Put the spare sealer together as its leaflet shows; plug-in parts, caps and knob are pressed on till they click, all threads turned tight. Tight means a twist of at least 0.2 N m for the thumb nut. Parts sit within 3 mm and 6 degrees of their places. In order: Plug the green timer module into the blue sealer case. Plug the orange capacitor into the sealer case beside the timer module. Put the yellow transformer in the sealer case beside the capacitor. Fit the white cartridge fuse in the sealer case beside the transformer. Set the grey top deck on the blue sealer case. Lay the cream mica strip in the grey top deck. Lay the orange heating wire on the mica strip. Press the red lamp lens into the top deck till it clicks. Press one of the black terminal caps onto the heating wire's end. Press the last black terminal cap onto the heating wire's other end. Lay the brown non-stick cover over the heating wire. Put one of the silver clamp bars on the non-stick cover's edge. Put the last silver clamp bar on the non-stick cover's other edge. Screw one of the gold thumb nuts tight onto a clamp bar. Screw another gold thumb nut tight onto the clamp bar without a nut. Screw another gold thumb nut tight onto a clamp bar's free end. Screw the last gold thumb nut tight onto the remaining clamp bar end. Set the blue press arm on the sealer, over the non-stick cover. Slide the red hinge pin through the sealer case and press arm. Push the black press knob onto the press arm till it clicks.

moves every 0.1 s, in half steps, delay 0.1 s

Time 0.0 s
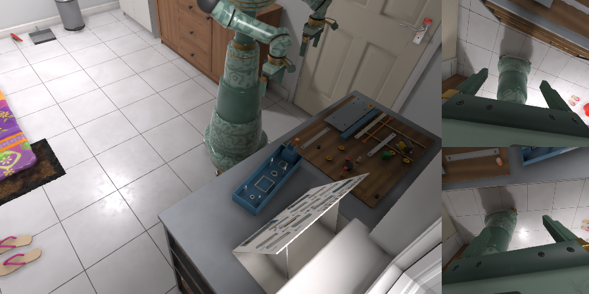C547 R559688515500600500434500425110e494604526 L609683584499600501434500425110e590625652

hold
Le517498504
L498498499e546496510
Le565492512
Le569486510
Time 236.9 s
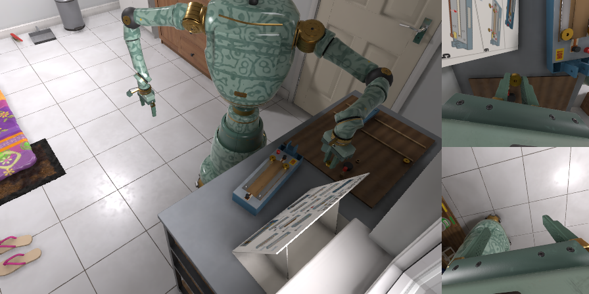C547 R408781582500600500435500576110e404654595 L605714434501600501444500583023e651659489

L429496488499438502500
L434498489499436502500
L436500489500436503500
L436502489500436503500
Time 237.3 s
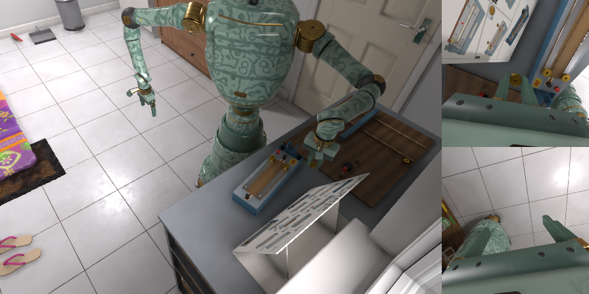C547 R408781582500600500435500576110e404654595 L591714431500600501412500548023e642660481

L438502490500436500500
L438502490500434500500
L439502489499436502500
L439504489499436502500
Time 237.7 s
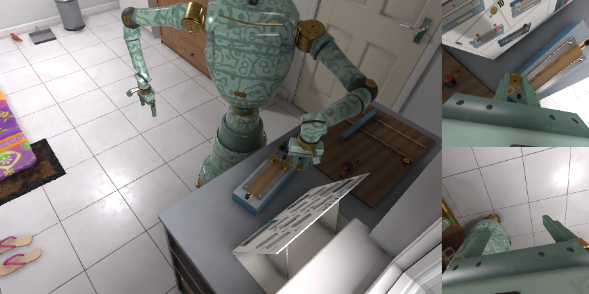C547 R408781582500600500435500576110e404654595 L577715429500600501400500502023e633660474

L438506490500436500500
L436506489500436500500
L435508488499434502500
L432508488499434502500
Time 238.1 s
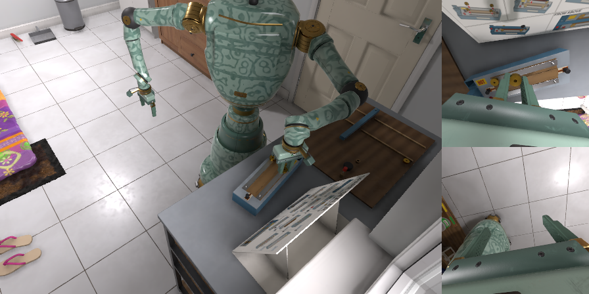C547 R408781582500600500435500576110e404654595 L564717426500600501411501455023e621659469

L429510488500434500500
L425514487500436500500
L419518488499438502500
L418524487499448502500
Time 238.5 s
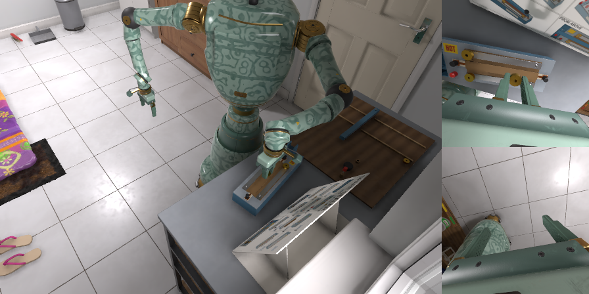C547 R408781582500600500435500576110e404654595 L547720423500600502442501418023e605659465

L421530486499460502500
L441534490497478500500
L464532494497492500500
L484522497
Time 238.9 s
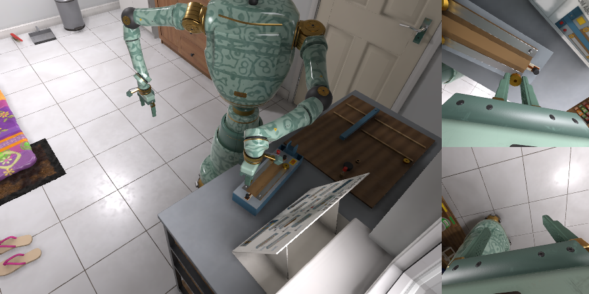C547 R408781582500600500435500576110e404654595 L534727421500600501460501409023e590662465

L497510500
hold
hold
hold
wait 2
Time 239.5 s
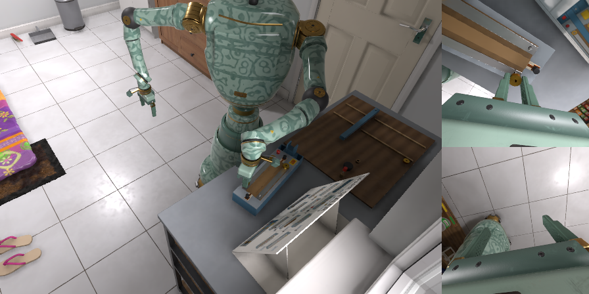C547 R408781582500600500435500576110e404654595 L534728421500600500459500409023e589663465

L499498502
L497498500
hold
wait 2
L503504500
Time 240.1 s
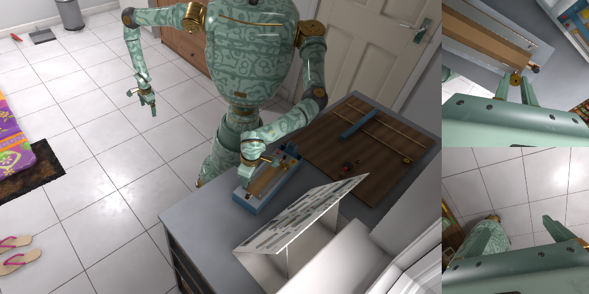C547 R408781582500600500435500576110e404654595 L533728420500600500459500409023e589662465

L504510501503500500500
L503510503
L502508501500500500500
L503508500
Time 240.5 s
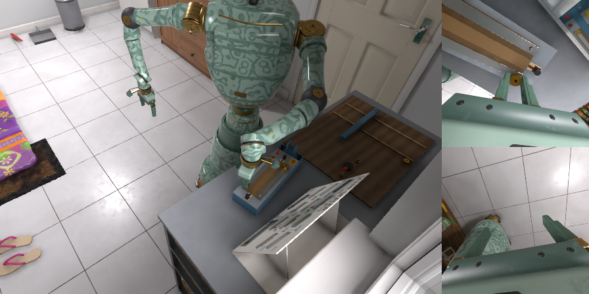C547 R408781582500600500435500576110e404654595 L534730421500600502459501409023e589664465

L504508501
L503508500
L502508501
hold
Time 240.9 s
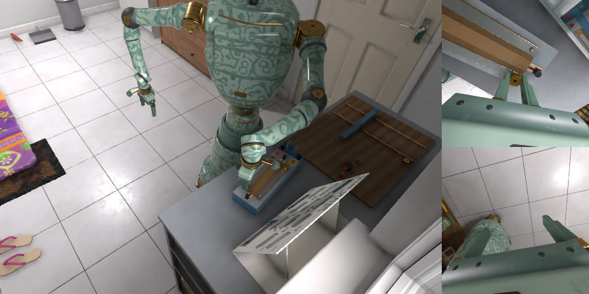C547 R408781582500600500435500576110e404654595 L534732421499600501459501409023e589664466

L502502501
hold
hold
L503502500500546500500
L503502500500592500500
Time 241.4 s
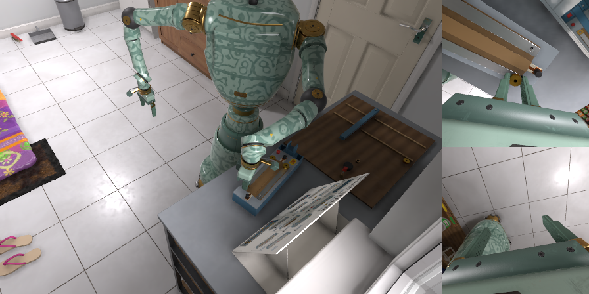C547 R408781582500600500435500576110e404654595 L534732421500600501447501415023e588665466

L503502500498608499500
L502502501498612499500
L502502501500612500500
L504502501500612500500
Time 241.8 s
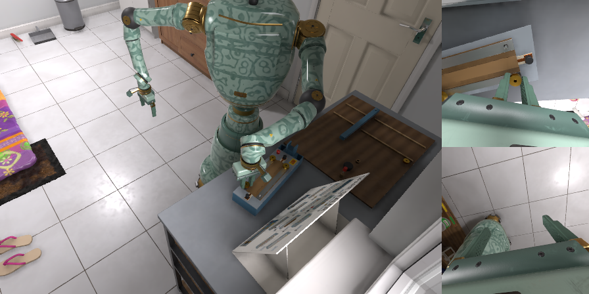C547 R408781582500600500435500576110e404654595 L534732420500600501402500480023e588667466

L504502501500612500500
L504502501500610500500
L504502501499612502500
L504502501500614500500
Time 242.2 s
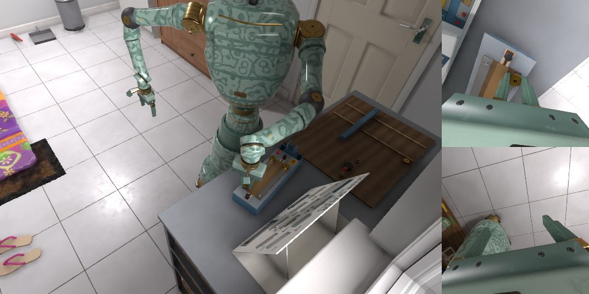C547 R408781582500600500435500576110e404654595 L533732421500600501420499559023e588668467

L504502501500612500500
L504502501500612500500
L504502501500612500500
L504502501498612499500
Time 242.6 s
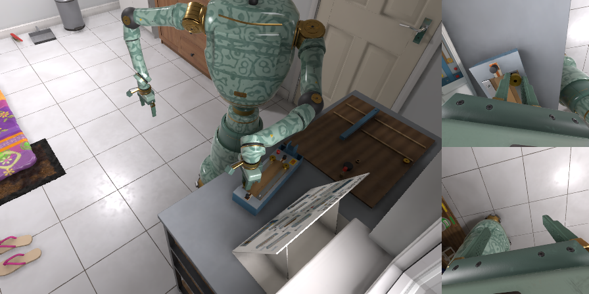C547 R408781582500600500435500576110e404654595 L533732421500600501490499599023e588670468

L506502499498612499500e500500500
L506502499500614500500
L506502499500612500500
L506502499498612499500
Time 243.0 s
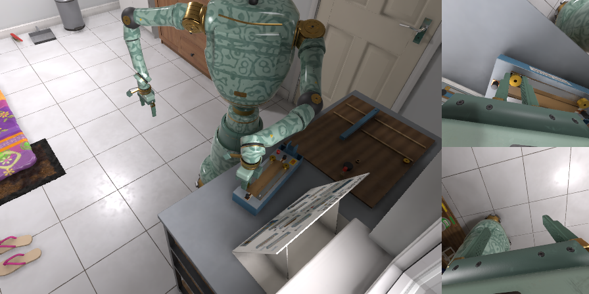C547 R408781582500600500435500576110e404654595 L533732421500600502566499575023e587670468

L506502499497612500500
L504502498499612502500
L504502498500612500500
L504502498500614500500
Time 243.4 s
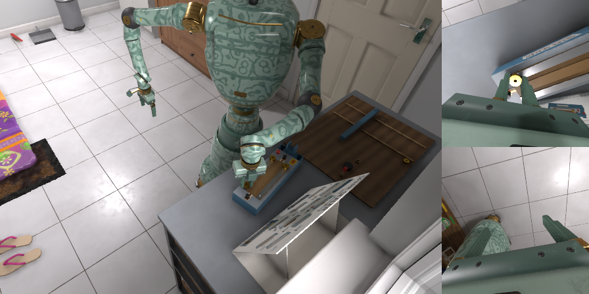C547 R408781582500600500435500576110e404654595 L533732421500600502600500501023e587672468

L504502498499610502500
L504502498499612502500
L504502498499612502500
L504502498499608502500
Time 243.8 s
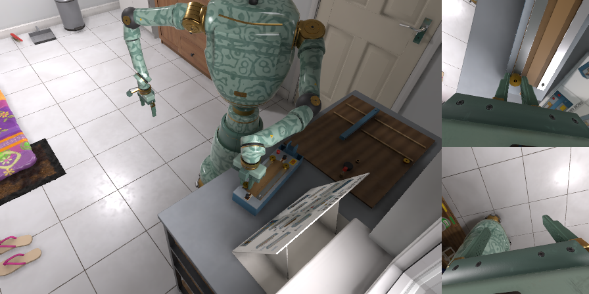C547 R408781582500600500435500576110e404654595 L534732421500600502568501427023e586673469

L504502498499580502500e504498498
L503502500500552500510
L503502500500524500509
L500500500500508500500
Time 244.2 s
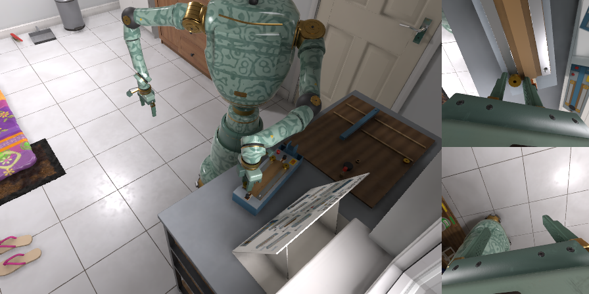C547 R408781582500600500435500576110e404654595 L534733421500600502532502405032e587672469

hold
L500498500500492500500
L500498500500450500500
L500500500500406500500
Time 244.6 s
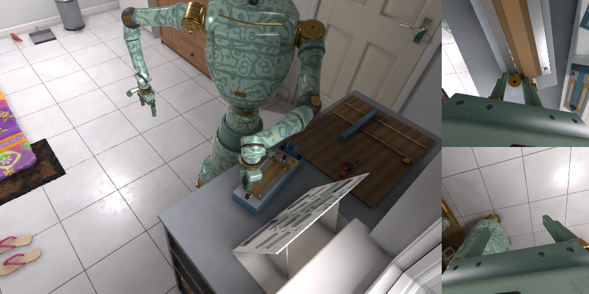C547 R408781582500600500435500576110e404654595 L534733421500600502546502411032e587672469

L502500501500386500500
L502500501500382500500
L500498500501382498500
L500498500501382498500
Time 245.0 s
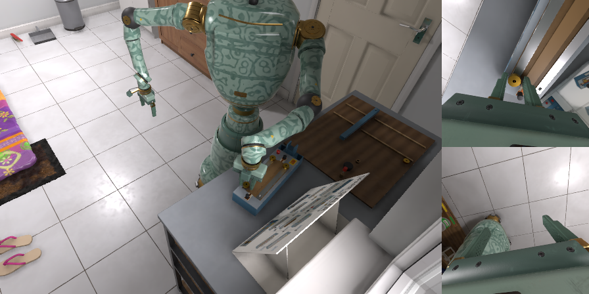C547 R408781582500600500435500576110e404654595 L534733421500600502598501478032e587672469

L500498500498382499500e504492495
L502500501498380499500
L502500501500380500500
L499500502503382500500
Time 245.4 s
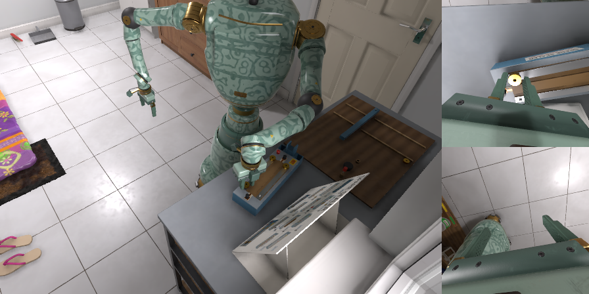C547 R408781582500600500435500576110e404654595 L534733421500600501578500562032e588671468

L500498500503382500500
L500498500500382500500
L502500501500380500500
L502500501500382500500e502490494
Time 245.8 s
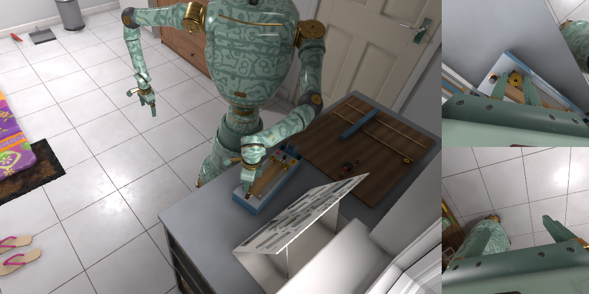C547 R408781582500600500435500576110e404654595 L534733421500600501501499600032e588670468

L500498500501382498500
L500498500501380498500
L500500503500380500500
L502498501500382500500
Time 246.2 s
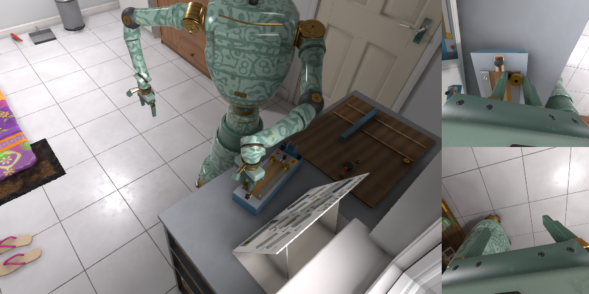C547 R408781582500600500435500576110e404654595 L534733421500600501423500564032e588669467

L500498500500380500500
L500498500500380500500
L500500500500380500500
L502500501502380501500e502488494
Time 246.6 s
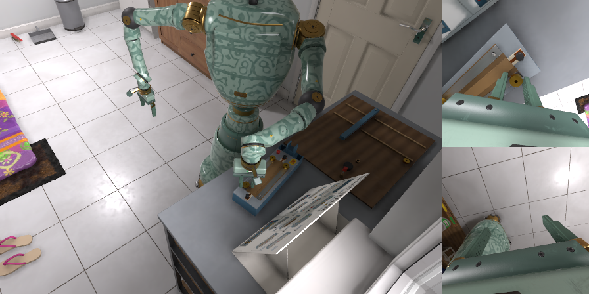C547 R408781582500600500435500576110e404654595 L534733420500600501402501480032e588668467

L500500503502382501500
L502498501500388500500
L500496500500416500500
L500496500500448500468
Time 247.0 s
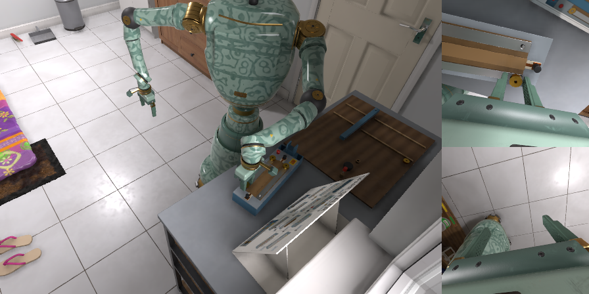C547 R408781582500600500435500576110e404654595 L534733421500600501445501416032e589665466

L499498502500476500500
hold
hold
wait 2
L500500503500546500500
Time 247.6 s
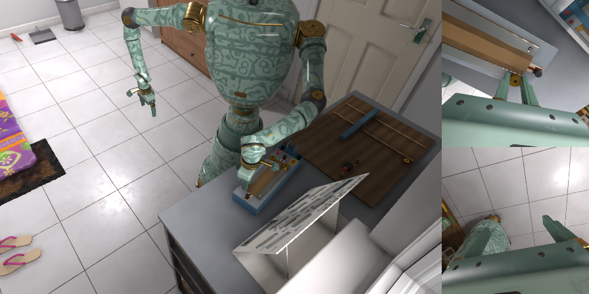C547 R408781582500600500435500576110e404654595 L534732421500600501455501411023e588665466

L500500503500592500500
L500500503500608500500
L500500503500610500500
L500500503500612500500
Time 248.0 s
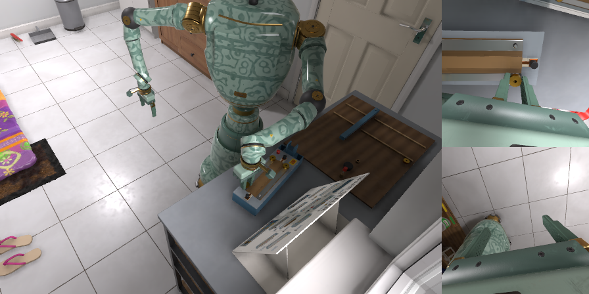C547 R408781582500600500435500576110e404654595 L534732420500600501411501455023e588667466

L500500503500612500500
L503500503500612500500
L503500503500610500500
L503500503500612500500
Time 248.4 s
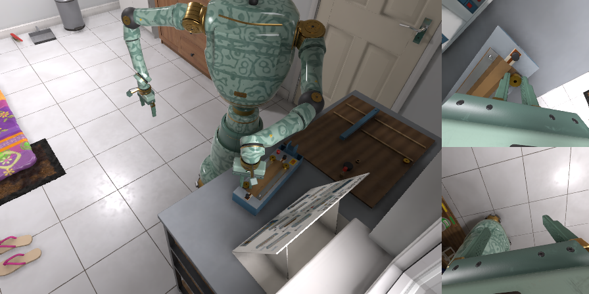C547 R408781582500600500435500576110e404654595 L533732420500600501406500535023e587669467

L503500503500612500500
L503500503500612500500
L504500501500612500500e503500500
L504500501500610500500
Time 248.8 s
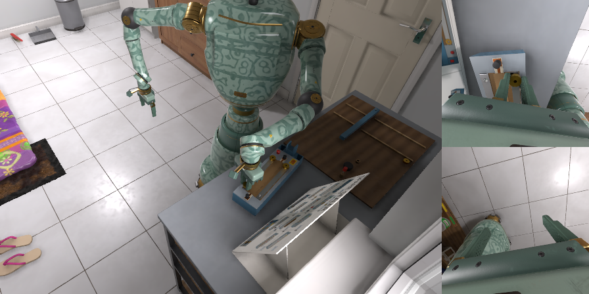C547 R408781582500600500435500576110e404654595 L533733421500600501463499593023e587669467

L504500501500610500500
L504500501500612500500
L506500499500612500500
L506500499500612500500
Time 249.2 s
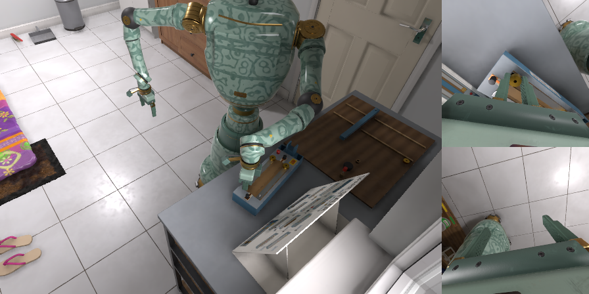C547 R408781582500600500435500576110e404654595 L533733421500600501542499591023e587671468

L506500499500612500500
L504500498499612502500
L504500498499610502500
L504500498499612502500
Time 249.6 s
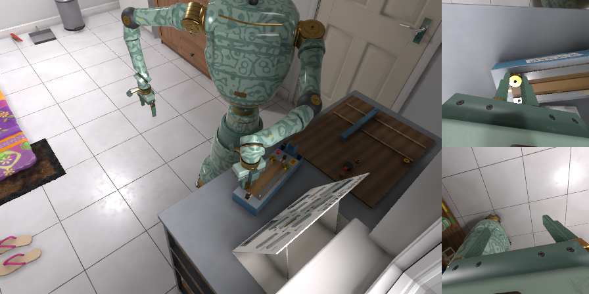C547 R408781582500600500435500576110e404654595 L533733421500600502596499529023e587672468

L504500498499610502500
L503500497499610502500
L503500497499610502500e503498500
L503500497499610502500
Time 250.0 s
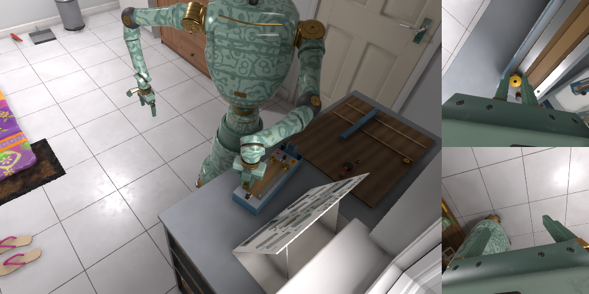C547 R408781582500600500435500576110e404654595 L534733421500600502587500450023e587672469

L501500498499606502500
L501500498499582502500
L501500498499550502510
L501500498500524500509
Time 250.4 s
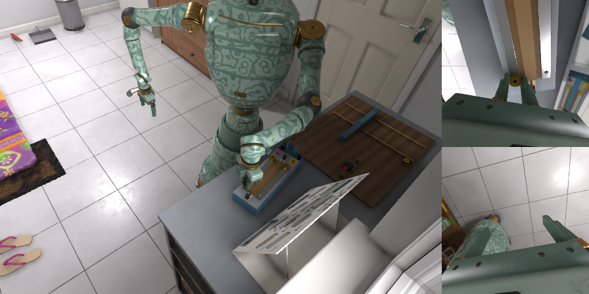C547 R408781582500600500435500576110e404654595 L534733421500600501536501407025e587673469

hold
hold
L500498500499490502500
L502498501500450500500
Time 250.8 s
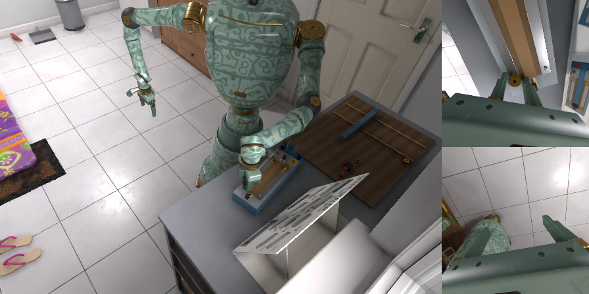C547 R408781582500600500435500576110e404654595 L534733421500600501531501405032e587673469

L502500501500406500500
L499500502500386500500
L500500500500380500500
L500498500500380500500e501490496
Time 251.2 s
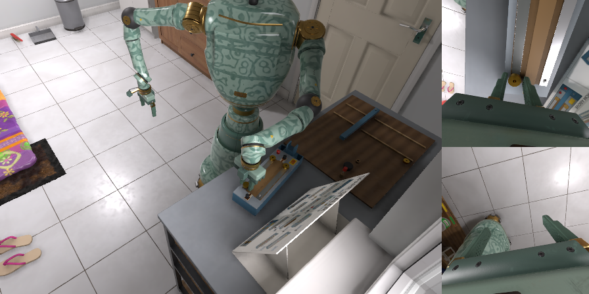C547 R408781582500600500435500576110e404654595 L534733421500600501584501446032e587673469

L502498501501382498500
L502498501501380498500
L500500500500380500500
L500500500500380500500
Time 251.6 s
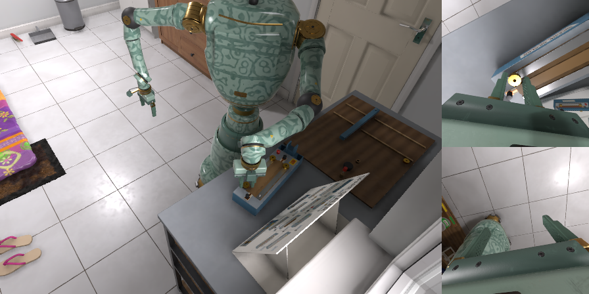C547 R408781582500600500435500576110e404654595 L534733421500600501595499532032e587671468

L502500501501382498500
L502498501501382498500
L499498502500382500500
L500500500500382500500e504492495
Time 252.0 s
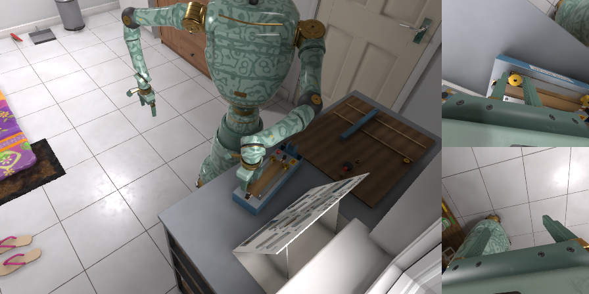C547 R408781582500600500435500576110e404654595 L534733421500600501535499594032e587671468

L500500500500380500500
L500498500500380500500
L500498503502382501500
L502498501503382500500
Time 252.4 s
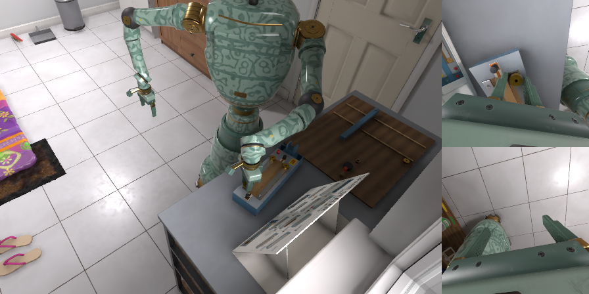C547 R408781582500600500435500576110e404654595 L534733421500600501449499586032e588669467

L500500500501380498500
L500500500500382500500
L500498500500382500500
L502498501500380500500e502486494
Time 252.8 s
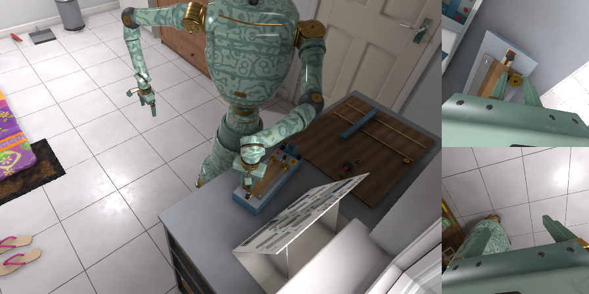C547 R408781582500600500435500576110e404654595 L534733421500600501401500514032e588668467

L500498503500380500500
L502498501500382500500
L500500500500388500500
L500500500500414500500
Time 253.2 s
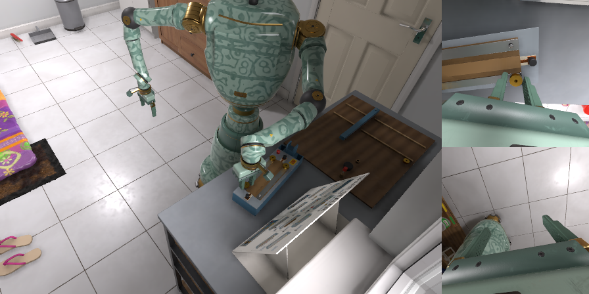C547 R408781582500600500435500576110e404654595 L534733421500600501426501432032e588666466

L500498500502446501468
L502498501500476500500
L502500501500494500500
hold
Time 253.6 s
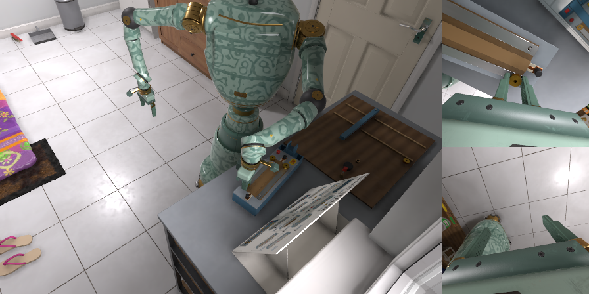C547 R408781582500600500435500576110e404654595 L534733421500600501454501411023e588666466

hold
hold
L502500501500550500500
L502500501500600500500
L502500501500618500500
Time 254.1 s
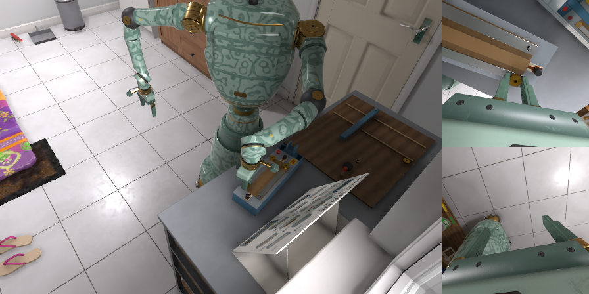C547 R408781582500600500435500576110e404654595 L534733421500600501434501425023e588666466

L502500501500620500500
L502500501500620500500
L502500501499620502500
L502500501499620502500
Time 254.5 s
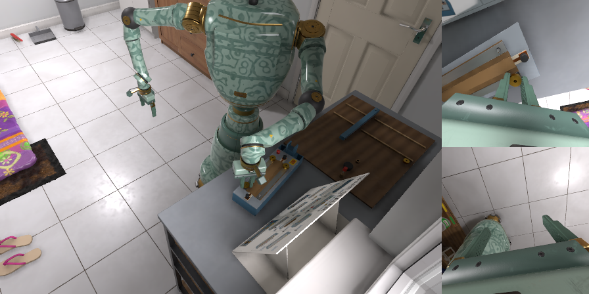C547 R408781582500600500435500576110e404654595 L533733421500600501400500504023e588668467

L503500503500620500500
L503500503500622500500
L503500503500622500500e500500500
L504500501500620500500
